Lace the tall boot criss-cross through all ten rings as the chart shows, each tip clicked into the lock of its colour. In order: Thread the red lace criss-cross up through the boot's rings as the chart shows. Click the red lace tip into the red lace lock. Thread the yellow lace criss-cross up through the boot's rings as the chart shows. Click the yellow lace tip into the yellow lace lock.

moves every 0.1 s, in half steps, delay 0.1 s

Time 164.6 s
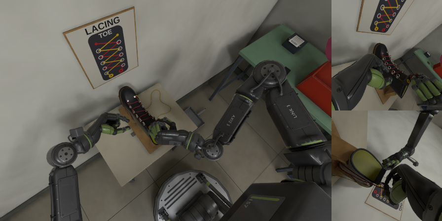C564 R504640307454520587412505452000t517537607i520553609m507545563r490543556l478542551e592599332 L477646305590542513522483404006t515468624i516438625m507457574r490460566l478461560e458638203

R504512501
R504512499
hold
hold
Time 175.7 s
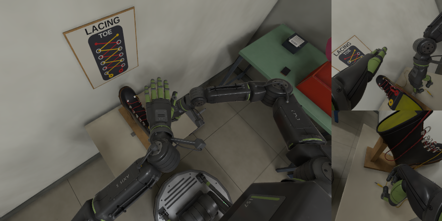C564 R522690325500600499402500478007t518531607i518563608m506544574r490540566l479539559e618622333 L508631314495589545503545411030t555396575i527357597m504347602r482355597l460378586e458624220

L501554498e502528485
L501564498
L499562498
L499556498
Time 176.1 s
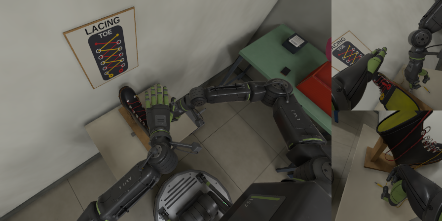C564 R522690325500600499402500478007t518531607i518563608m506544574r490540566l479539559e618622333 L508642314494589545503545411030t555396574i527357597m504347602r482355597l460377585e459630218

L499542498
L501530498
L501520498
L499516498
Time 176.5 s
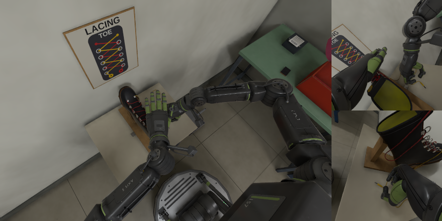C564 R522690325500600499402500478007t518531607i518563608m506544574r490540566l479539559e618622333 L508653314494589545503545411030t555396574i527357597m504347602r482355597l460377585e460636215

L499514498
L499512498
L501512498
L501516498
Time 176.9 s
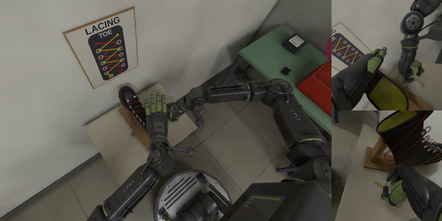C564 R522690325500600499402500478007t518531607i518563608m506544574r490540566l479539559e618622333 L508656314494589545503545411030t555396574i527357597m504347602r482355597l460377585e461638214

L501518498
L499520498
L499524498
L499528498e502508493
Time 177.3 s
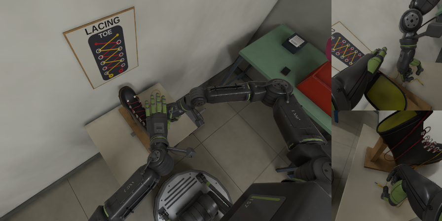C564 R522690325500600499402500478007t518531607i518563608m506544574r490540566l479539559e618622333 L508657314494589545502546411030t555396574i527357597m504347602r482355597l460377585e461639214

L499532498
L497534497
L497536497
L494532495
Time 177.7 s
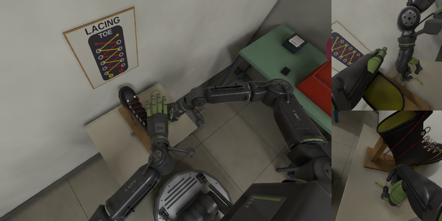C564 R522690325500600499402500478007t518531607i518563608m506544574r490540566l479539559e618622333 L509659315493589545501545411030t555396574i527356597m504347602r482355597l460377585e462639214

hold
L494526495
L494518495
L494506495
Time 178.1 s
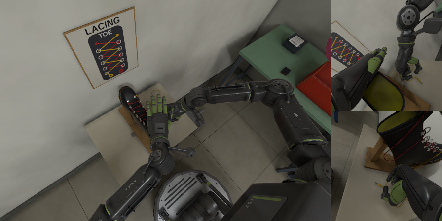C564 R522690325500600499402500478007t518531607i518563608m506544574r490540566l479539559e618622333 L509660315492590544501544410030t555396574i527356597m504347602r482355597l460377585e462639214

L494490495
L494474495
L495458497
R499496498500500500500 L497452497
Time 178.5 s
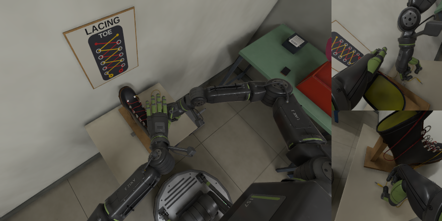C564 R522690325500600499402500478007t518531607i518563608m506544574r490540566l479539559e618622333 L508658314493590543502544410030t555396574i527356597m504347602r482355597l460377585e461638215

R501498498 L501460496
L501468498
L502476499e493482506
L502484499
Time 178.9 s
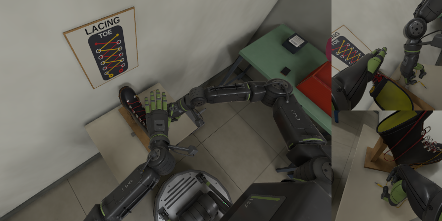C564 R522690325500600499403500478007t518531607i518563608m506544574r490540566l479539559e618622333 L508649314494589545503545411030t555396574i527356597m504347602r482355597l460377585e460635216

L499492498
hold
hold
hold
L500492500
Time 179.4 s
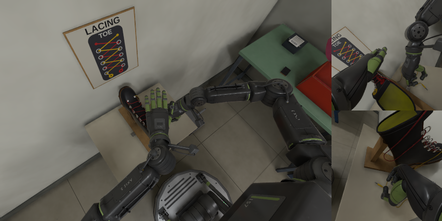C564 R522690325500600499402500478007t518531607i518563608m506544574r490540566l479539559e618622333 L508647314494589545503545411030t555396574i527356597m504347602r482355597l460377585e459633216

L498482501
L494470500499498498500
L487462500497496497500
L476456497492494494500
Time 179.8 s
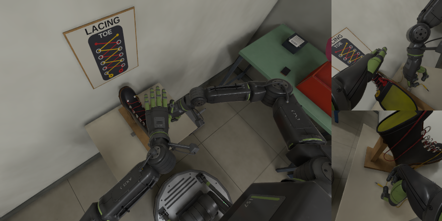C564 R522690325500600499402500478007t518531607i518563608m506544574r490540566l479539559e618622333 L507644315494589545503545411030t555396574i527356597m504347602r482355597l460377585e459631217

L466456490484490490500
L453458483479486485500
L447464476476482482500
L442468474476480482500
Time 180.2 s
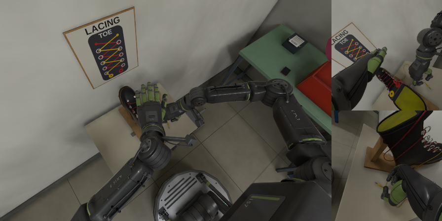C564 R522690325500600499402500478007t518531607i518563608m506544574r490540566l479539559e618622333 L500636313498594535513535407030t555396574i527356597m504347602r482355597l460377585e457623217

L444468473476480482500
L442470474475480480500
L444474475477482480500e489466484
L447484478485482477500e489480476
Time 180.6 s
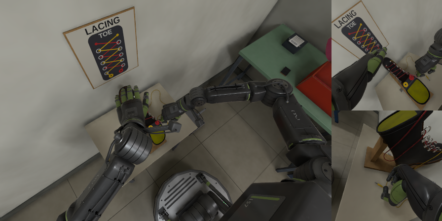C564 R522690325500600499402500478007t518531607i518563608m506544574r490540566l479539559e618622333 L488630306508598518531514406030t555396574i527356597m504347602r482355597l460377585e454616215

L449492482492482473500e492504475
L454506485500484471500e492518465
L457516488508484470500e493528456
L460522491512484469500e496538453
